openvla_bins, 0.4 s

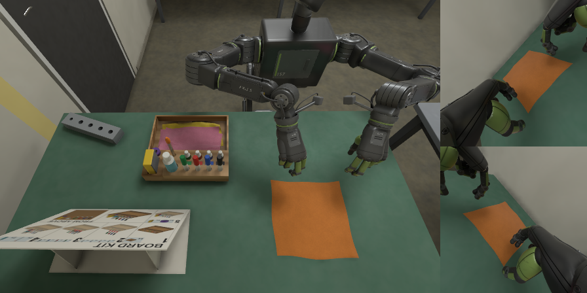R 225 47 709, 2 51 86, 30 82 -49, 52, tips 15 14 125, 23 81 126, 6 81 125, -10 40 66, -22 39 59. L 422 46 700, 2 51 86, 29 -82 49, 53, tips 15 -13 125, 24 -81 126, 6 -81 125, -10 -40 66, -21 -39 59. Base. Camera 760, -2 -51 -86

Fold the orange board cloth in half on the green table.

120 189 121 128 133 135 158 128 128 128 128 128 128 128 128 128 128 128 128 128 128 128 120 191 120 127 123 120 160 128 128 128 128 128 128 128 128 128 128 128 128 128 128 128 128 128 128
